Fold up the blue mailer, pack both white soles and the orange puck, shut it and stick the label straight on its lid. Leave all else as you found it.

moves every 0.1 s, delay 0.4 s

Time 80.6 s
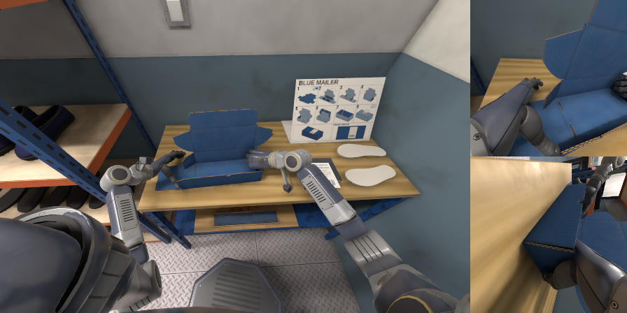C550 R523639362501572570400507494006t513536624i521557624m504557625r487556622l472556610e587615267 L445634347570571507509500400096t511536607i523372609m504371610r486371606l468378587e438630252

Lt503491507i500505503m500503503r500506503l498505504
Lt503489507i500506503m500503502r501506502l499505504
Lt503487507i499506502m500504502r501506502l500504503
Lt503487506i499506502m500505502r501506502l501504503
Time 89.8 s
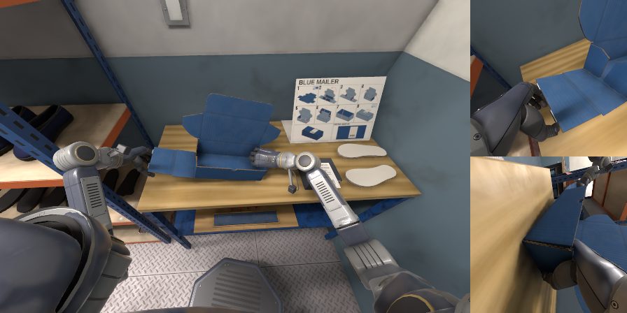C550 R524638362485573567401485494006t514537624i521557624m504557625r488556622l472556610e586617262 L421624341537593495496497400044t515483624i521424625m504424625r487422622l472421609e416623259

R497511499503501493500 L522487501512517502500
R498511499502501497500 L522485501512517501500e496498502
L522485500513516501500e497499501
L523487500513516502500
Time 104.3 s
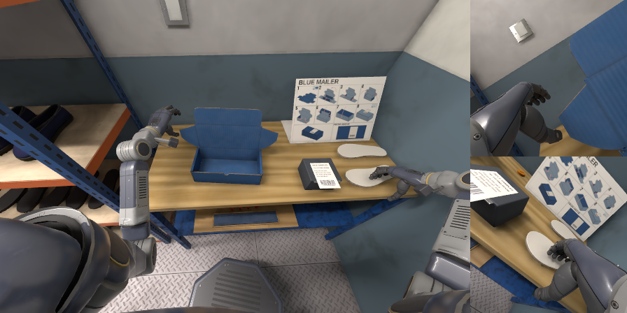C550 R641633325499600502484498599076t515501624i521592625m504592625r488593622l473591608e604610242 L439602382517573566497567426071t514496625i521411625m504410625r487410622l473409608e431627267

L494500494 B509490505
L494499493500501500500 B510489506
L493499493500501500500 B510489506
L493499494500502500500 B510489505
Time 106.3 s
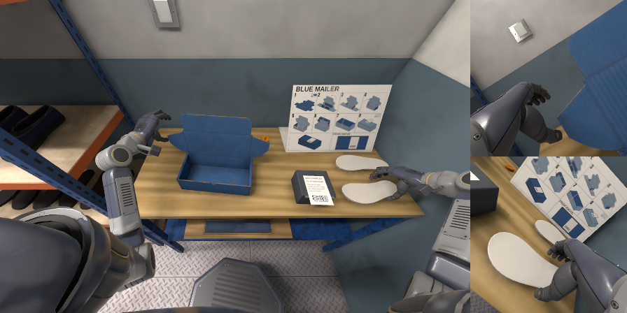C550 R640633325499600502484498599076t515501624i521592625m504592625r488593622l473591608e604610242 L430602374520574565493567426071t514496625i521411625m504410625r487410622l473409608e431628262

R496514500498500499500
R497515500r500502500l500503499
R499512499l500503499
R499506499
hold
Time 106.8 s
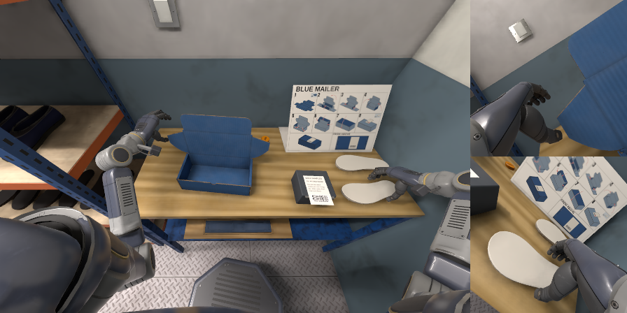C550 R640635325500600501484499599079t515500624i521594625m504594625r488594622l473593608e604610242 L430602374520574565493567426071t514496625i521411625m504410625r487410622l473409608e431628262

hold
Rt500505500i500496500m500496500r500496500l500496501
Rt500506500i500495500m500495500r500495500l500496502
Rt500506500i500495500m500495500r500495500l500498501
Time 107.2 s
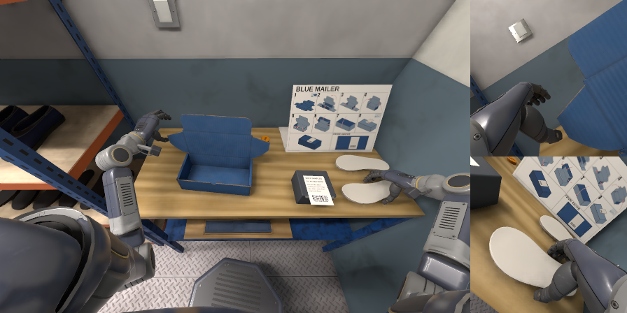C550 R639640325500600500484500599082t515498624i521595625m504595625r488595622l472596607e602612242 L430602374520574565493567426071t514496625i521411625m504410625r487410622l473409608e431628262

Rt500506500i500495500m500495500r500495500l500492501
Rt500505500i500495500m500495500r500495500l500492501
Rt501500500i500495500m500495500r500495500l500493501
Rt500499500i500495500m500495500r500499500l500494500
Rt500499500i500495500m500501500
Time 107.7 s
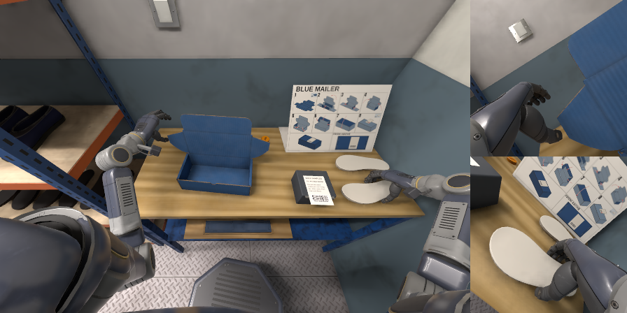C550 R639640325500600500484500599071t515504624i521590625m504590625r488590622l472593608e602612242 L430602374520574565493567426071t514496625i521411625m504410625r487410622l473409608e431628262

Rt500503500i500499500m500501500r500499500l500499500
Rt500512500i500497500m500498500
Rt501520500i500493500m500495500r500498500
Rt501523498i499489499m500494499r500497500
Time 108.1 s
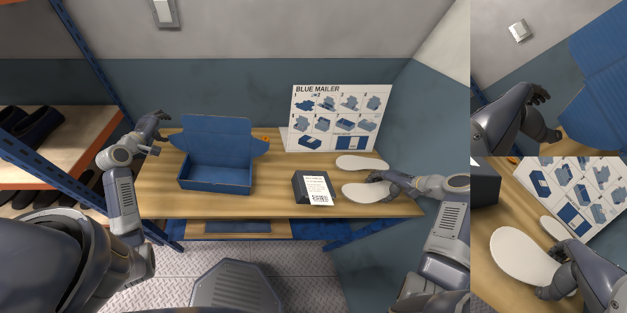C550 R639640325500600500484500599066t515504624i521584625m504585625r488586622l473581609e602612242 L430602374520574565493567426071t514496625i521411625m504410625r487410622l473409608e431628262

Rt501521498m500494499
Ri499487499m500492499r500496500l500498500
Ri500487499
hold
Rt500520498r500496500
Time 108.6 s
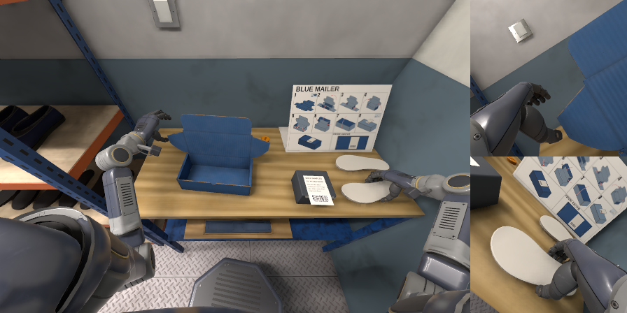C550 R639640325500600500484500599062t515508625i521584625m504585625r488586622l472582609e602612242 L430602374520574565493567426071t514496625i521411625m504410625r487410622l473409608e431628262

R499497499
R499487498
R499474497
R494461499501501500500
R487453501
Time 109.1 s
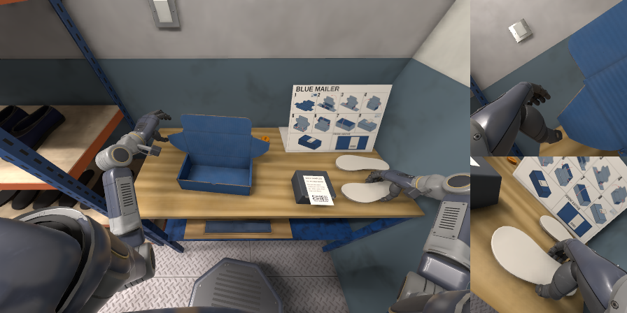C550 R639640325500600500484500599060t516509624i521583625m504584625r487584622l472580609e602612242 L430602374520574565493567426071t514496625i521411625m504410625r487410622l473409608e431628262

R476453501502502500500
R466459500502503500500e501499501
R455472500503504501500e494507498
R449484500504505501500
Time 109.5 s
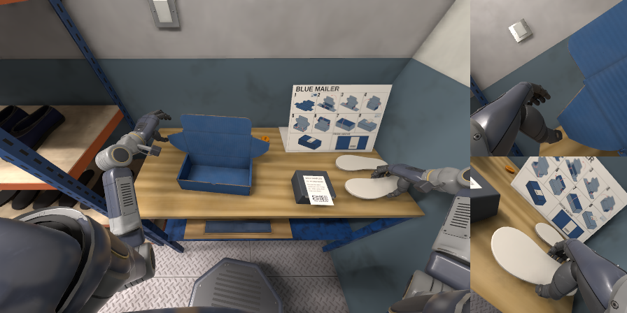C550 R637627325500600501485499599060t516509624i521583625m504584625r487584622l472580609e604610243 L430602374520574565493567426071t514496625i521411625m504410625r487410622l473409608e431628262

R446493500504505500500t499520498
R445498500503505500500
R445500500503505501500
R445501500504505501500
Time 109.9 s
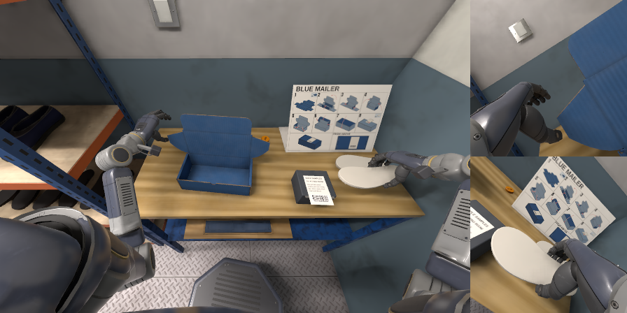C550 R621612325500600505490495599060t516509624i521583625m504584625r487584622l472580609e604610243 L430602374520574565493567426071t514496625i521411625m504410625r487410622l473409608e431628262

R446501500504505500500
R446500500504504500500e479511501
R445500500504504501500e481508502
R446500500504504501500e482507505
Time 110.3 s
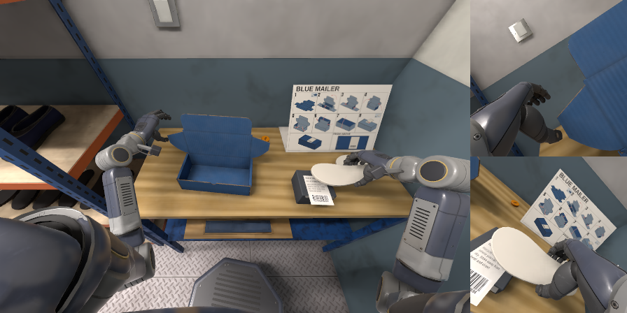C550 R597611326501599510499490599060t515509624i521583625m504584625r487584622l472580609e594618243 L430602374520574565493567426071t514496625i521411625m504410625r487410622l473409608e431628262

R446500500503504501500e483506508
R446501501503505500500e486503512
R446501502e493498521
R446501504500501501500e498493531
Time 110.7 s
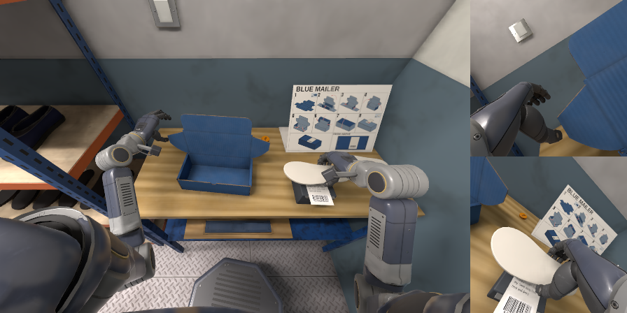C550 R573612327502599516506484598060t515509624i521583625m504584625r487584622l472580609e584624243 L430602374520574565493567426071t514496625i521411625m504410625r487410622l473409608e431628262

R447501506498501501500
R447502506497500501500
R446501506498500501500
R447501505498500501500t498520498r501497500
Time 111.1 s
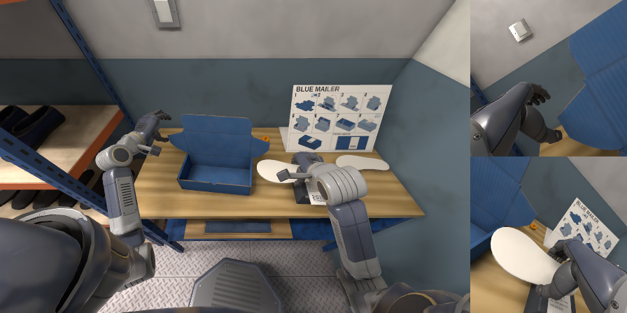C550 R549612328503598520511480597060t515509624i521583625m504584625r487584622l472580609e578625249 L431602374520574565493567426071t514496625i521411625m504410625r487410622l473409608e431628262

R447501505497500501500e476483538
R446501505497500501500e472482535
R446501505498499501500e467483530
R447502507497499501500e464483525
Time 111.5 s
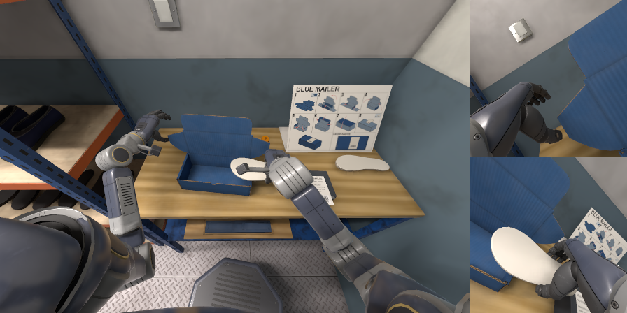C550 R525613331502599516512484598060t515509624i521583625m504584625r487584622l472580609e574620267 L430602374520574565493567426071t514496625i521411625m504410625r487410622l473409608e431628262

R449503511493500501500e461479524
R453503514490500502500e462477521
R472501509492500502500
R492499503
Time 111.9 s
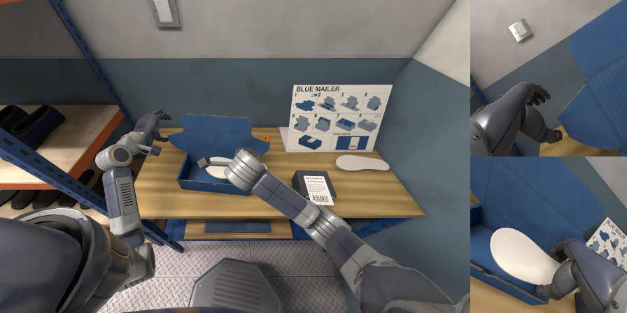C550 R502614334501599511511489599060t514509624i521583625m504584625r488584622l472580609e562612282 L431602374520574565493567426071t514496625i521411625m504410625r487410622l473409608e431628262

Rt501520498i500489499
hold
hold
hold
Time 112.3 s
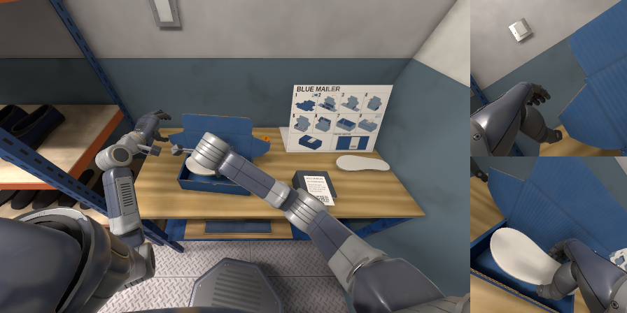C550 R486616338500600499512501599060t514509624i521583625m504584625r488584622l472580609e547604290 L431602374520574565493567426071t514496625i521411625m504410625r487410622l473409608e432628262

R501500499
R502500498
hold
hold
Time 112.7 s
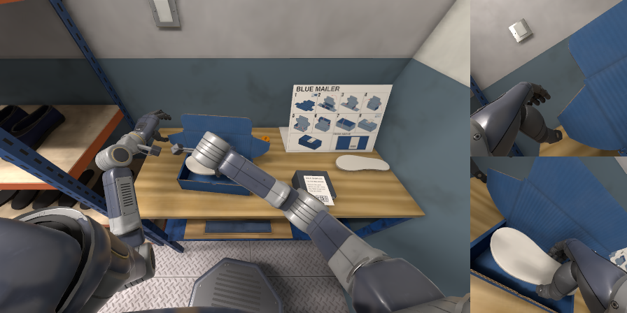C550 R486616338500600500512500599060t515509624i521583625m504584625r488584622l472580609e547604291 L431602374520574565493567426071t514496625i521411625m504410625r487410622l473409608e431628262

R501499499
hold
R502503501
R503511504
R503521505
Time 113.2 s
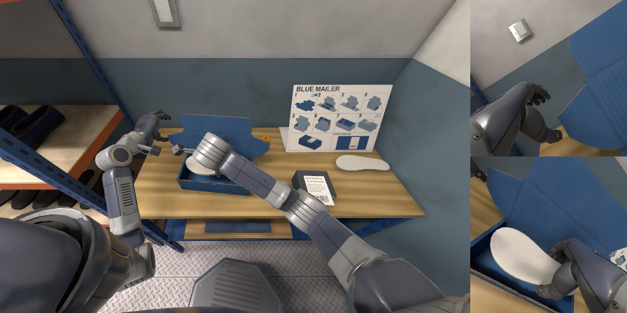C550 R486616338500600500512500599060t515509624i521583625m504584625r488584622l472580609e547604290 L431602374520574565493567426071t514496625i521411625m504410625r487410622l473409608e431628262

R502530502
R501536500
R501537499501500500500
R501530498
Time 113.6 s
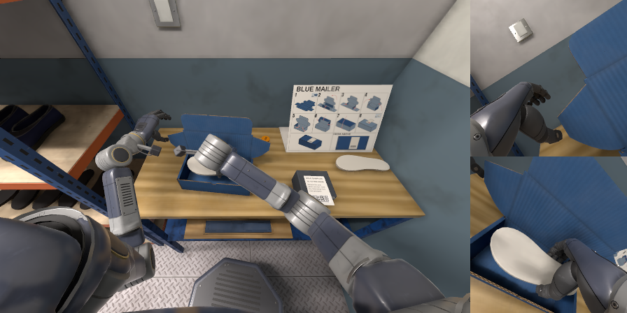C550 R486620339500600500512500599060t515509624i521583625m504584625r488584622l472580609e548605290 L431602374520574565493567426071t514496625i521411625m504410625r487410622l473409608e431628262

R501519499
R501508499
R501502499
hold
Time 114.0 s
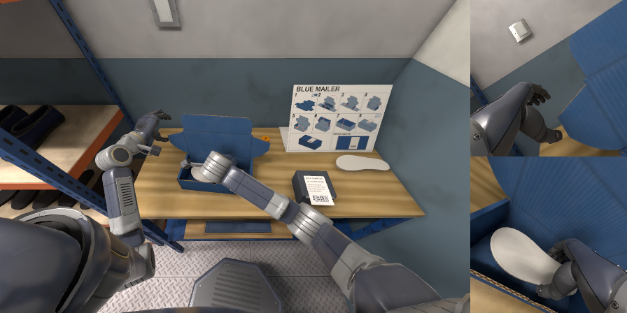C550 R487635340500600500512500599060t515509624i521583625m504584625r488584622l472580609e551611284 L431602374520574565493567426071t514496625i521411625m504410625r487410622l473409608e431628262

hold
Rt500510500i500494500m500497500r500498500
Rt501500500i500500501m500499500r500499500
R501497499t500499500i500502500m500502500r500502500l500502500
R501492499t500498500i500503500m500503500r500503500l500503500
R500474499t499498500i500504500m500504500r500504500l500504500e498488512
R502456497501500500500t500494500i500507500m500507500r500507500l500511499
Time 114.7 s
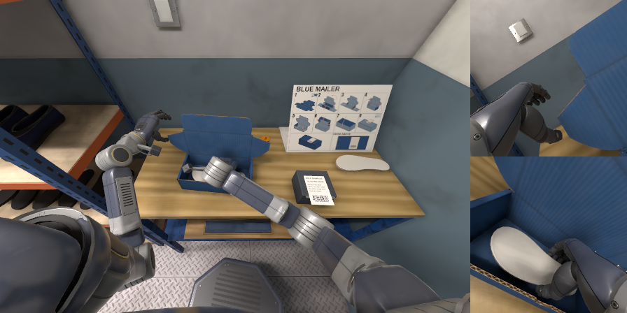C550 R487639340500600500512500599061t515508625i521583625m504584625r488584622l472580609e551613281 L431602374520574565493567426071t514496625i521411625m504410625r487410622l473409608e431628262

R511452491506500499500t500495500l500511498
R521461485510500498500t500497500
R536477484509500499500m500501500
R549491487506499499500t500501500e535516480
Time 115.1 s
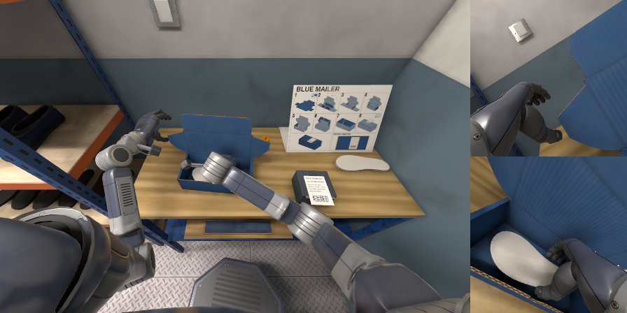C550 R487631340500600501512499599068t515505624i521587626m504588626r488588622l472584609e551611284 L431602374520574565493567426071t514496625i521411625m504410625r487410622l473409608e431628262

R554497489505499499500e538518473
R553498491505499499500e535518467
R552497493504499499500e530516465
R552496496e525513465
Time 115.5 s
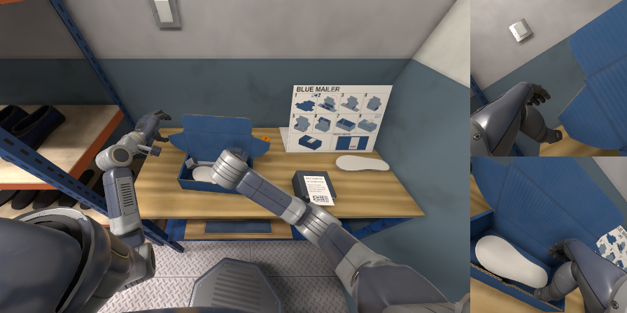C550 R499617335501599513512487599077t515500624i521592626m504593626r488593622l473593608e556611284 L431602374520574565493567426071t514496625i521411625m504410625r487410622l473409608e432628262

R552496503e521508472
R552496509498499500500
R552496512497499500500
R552495512497500500500
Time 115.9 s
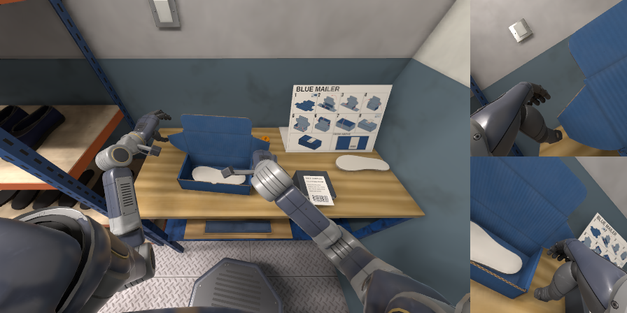C550 R522616332502598519510480598076t515501624i521592626m504593626r488593622l473593608e571619270 L430602374520574565493567426071t514496625i521411625m504410625r487410622l473409608e431628262

R552496512497500500500
R552497512497499500500e519493495
R552498511497500500500e520491496
R552498511498500500500
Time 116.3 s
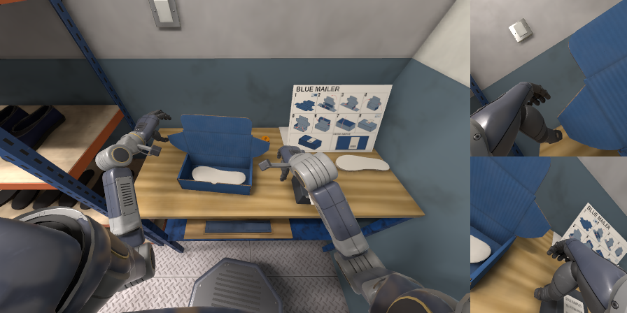C550 R545614336502599516509484598076t515501624i521592626m504593626r488593622l473593608e580621260 L430602374520574565493567426071t514496625i521411625m504410625r487410622l473409608e431628262

R552499512498500500500
R552499512497500500500
R551499512497499500500
R551500511498499500500
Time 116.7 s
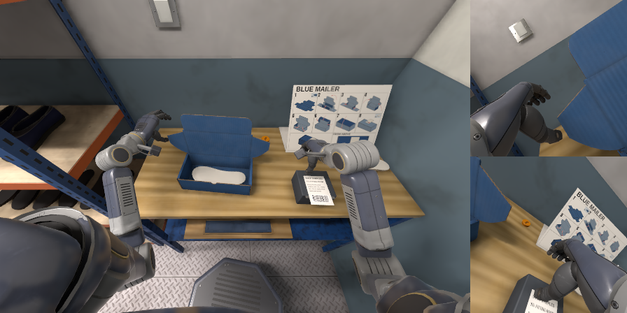C550 R568614341501599511508489599076t515501624i521592626m504593626r488593622l473593608e587618257 L430602374520574565493567426071t514496625i521411625m504410625r487410622l473409608e431628262

R551503511498500500500e518485502
R551506511498500500500
R551508511498500500500
R550510511498500500500
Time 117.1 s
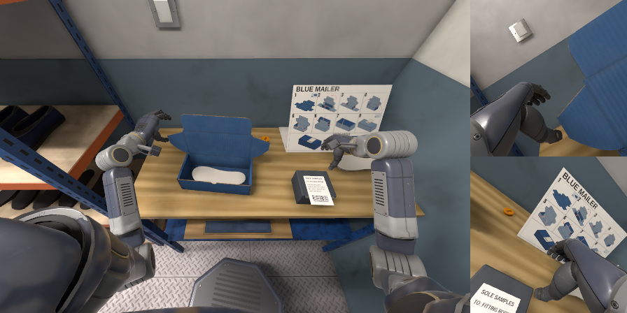C550 R591613347501600507507493600076t515501624i521592626m504593626r488593622l473593608e595613257 L430602374520574565493567426071t514496625i521411625m504410625r487410622l473409608e431628262

R549511511
R549511511499500500500
R549513511498500500500
R547516511
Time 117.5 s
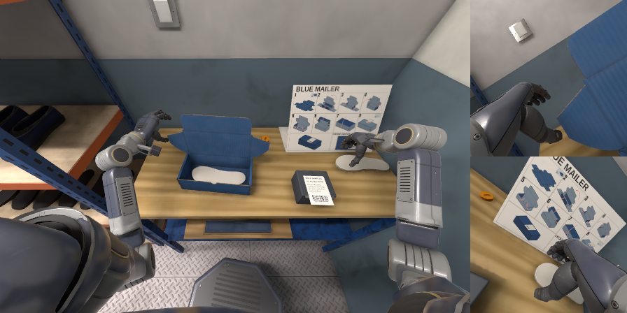C550 R613617352500600503507497600076t515501624i521592626m504593626r488593622l473593608e602607259 L430602374520574565493567426071t514496625i521411625m504410625r487410622l473409608e431628262

R544523510
R538527509500500499500
R522518505
R506506501
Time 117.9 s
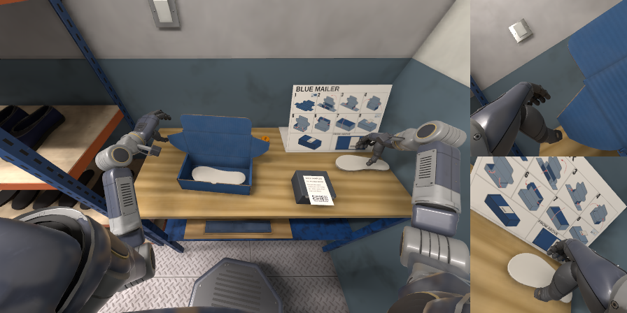C550 R635622357499600500506500600076t515501624i521592626m504593626r488593622l473593608e606598264 L430602374520574565493567426071t514496625i521411625m504410625r487410622l473409608e431628262

hold
hold
R499499499
hold
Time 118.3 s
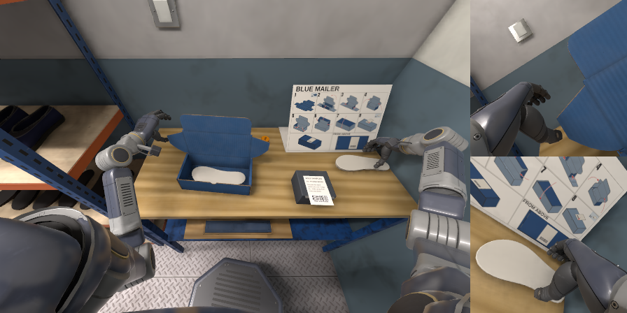C550 R649631360499600500506501600076t515501624i521592626m504593626r488593622l473593608e608590270 L430602374520574565493567426071t514496625i521411625m504410625r487410622l473409608e430628262

hold
R498499499
hold
hold
hold
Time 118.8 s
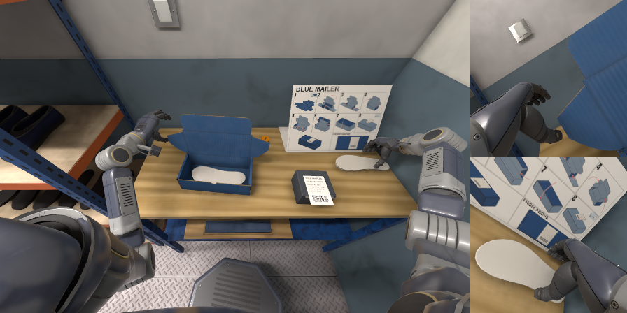C550 R649631360500600500506500600076t515501624i521592626m504593626r488593622l473593608e608590270 L430602374520574565493567426071t514496625i521411625m504410625r487410622l473409608e431628262

R497508497t500497500i500503500m500502500r500503500l500504499
R496518495
R497519496t500498500r500502500
R499514498
R499508499
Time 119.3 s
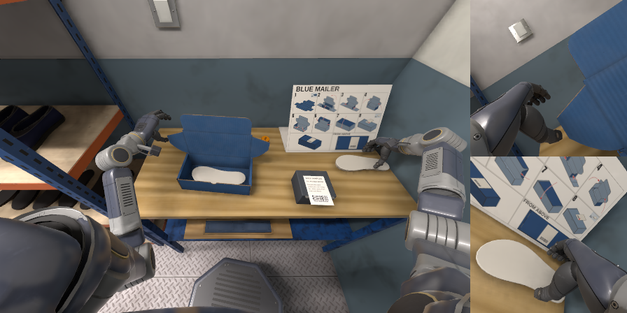C550 R648631360500600500506500600076t515501624i521592626m504593626r488593622l473593608e608591270 L430602374520574565493567426071t514496625i521411625m504410625r487410622l473409608e431628262

hold
hold
hold
Rt500505500i500496500m500495500r500496500l500487503
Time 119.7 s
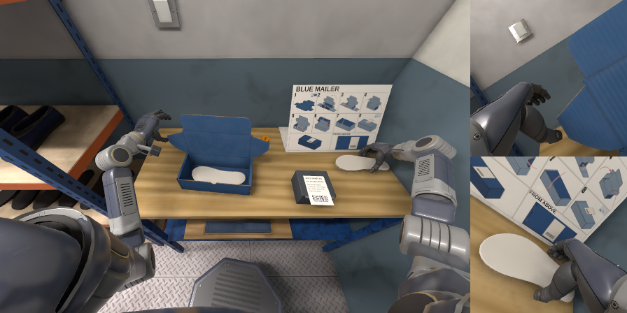C550 R648639359500600500506500600081t515499624i521595626m504594626r488595622l473596606e606594269 L430602374520574565493567426071t514496625i521411625m504410625r487410622l473409608e431628262

hold
Ri500496500m500495500r500496500l500489502
Rt500504500i500496500m500495500r500496500l500494500
Rt500504500m500495500r500496500l500495500
Rt500504500i500496500m500495500r500496500l500495500
